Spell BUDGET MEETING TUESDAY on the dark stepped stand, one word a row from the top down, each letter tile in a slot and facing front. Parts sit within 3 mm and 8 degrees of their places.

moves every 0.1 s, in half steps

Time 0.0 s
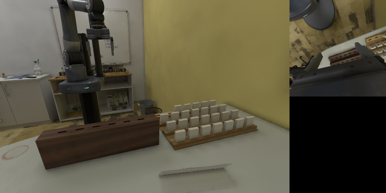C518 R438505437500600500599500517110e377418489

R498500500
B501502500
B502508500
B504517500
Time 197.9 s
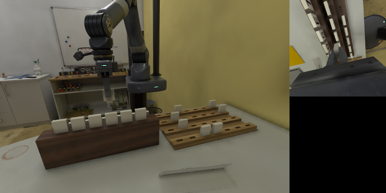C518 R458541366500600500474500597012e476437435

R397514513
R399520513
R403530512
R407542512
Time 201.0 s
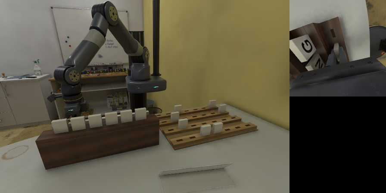C518 R425580370500600500474499597012e452461423

R500500502498500500510
R500500502498500500509
hold
hold
R502484502
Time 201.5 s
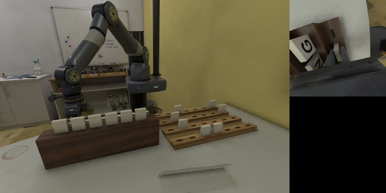C518 R424580370500600500474500597021e452461423

R502462502
R514446505
R539444511
R567454518
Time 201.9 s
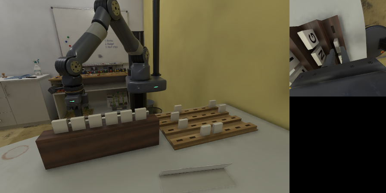C518 R428570371500600500474500597021e456454426

R592476524
R604492529
R606500529
R606502529
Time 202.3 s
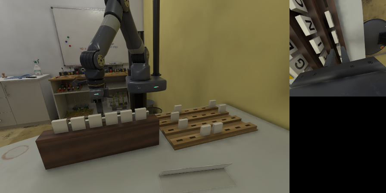C518 R450567376499600499474500597021e468445429

R606502529
R606500529
R606500529
R606500529
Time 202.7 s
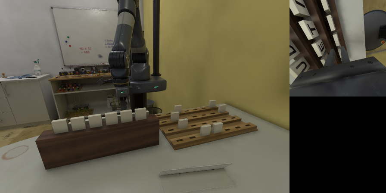C518 R474568382499600499474500597021e481440431

R604502529
R606502529
R606502529
R606500529
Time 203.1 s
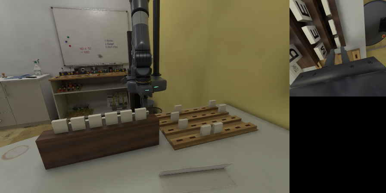C518 R497568388499600500474500597021e494438433

R606500527
R606502529
R604504529
R594506526
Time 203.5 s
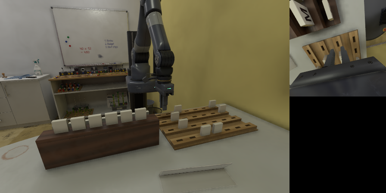C518 R521569395500600499474500597021e507438436

R578512521
R553516515
R526518506
R510512501
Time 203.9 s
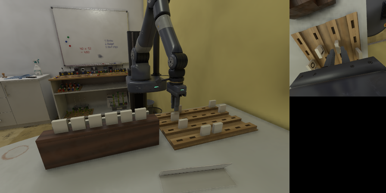C518 R534572398500600500474500597021e515441436

hold
R498500502
hold
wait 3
R496500500
